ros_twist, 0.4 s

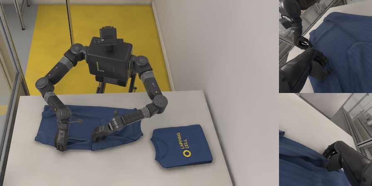R 668 -115 816, 0 0 -100, 100 9 0, 19, tips 15 30 125, 21 64 126, 4 63 126, -12 62 122, -28 64 110. L 553 72 818, 1 -2 -100, -13 99 -2, 24, tips 14 -27 124, 21 -65 125, 4 -66 125, -12 -65 122, -27 -67 110. Base. Camera 1531 394 2465, -65 -7 -76, -19 98 8

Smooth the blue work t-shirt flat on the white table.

right_twist: {linear: {x: 0.000, y: 0.000, z: 0.000}, angular: {x: 0.00, y: 0.00, z: 0.00}}
right_gripper: {position: 0.000}
right_thumb: {thumb_x: -0.001, thumb_y: 0.015, thumb_z: -0.001}
right_index: {index_x: 0.000, index_y: -0.017, index_z: 0.000}
right_middle: {middle_x: 0.000, middle_y: -0.016, middle_z: 0.000}
right_ring: {ring_x: 0.000, ring_y: -0.019, ring_z: 0.000}
right_little: {little_x: 0.000, little_y: -0.019, little_z: -0.001}
left_twist: {linear: {x: 0.000, y: -0.002, z: -0.002}, angular: {x: 0.00, y: 0.00, z: 0.00}}
left_gripper: {position: 0.010}
left_thumb: {thumb_x: 0.001, thumb_y: -0.009, thumb_z: 0.001}
left_index: {index_x: 0.000, index_y: 0.014, index_z: 0.001}
left_middle: {middle_x: 0.000, middle_y: 0.015, middle_z: 0.001}
left_ring: {ring_x: 0.000, ring_y: 0.015, ring_z: 0.000}
left_little: {little_x: 0.000, little_y: 0.019, little_z: 0.000}
cmd_vel: {linear: {x: 0.000, y: 0.000}, angular: {z: 0.000}}
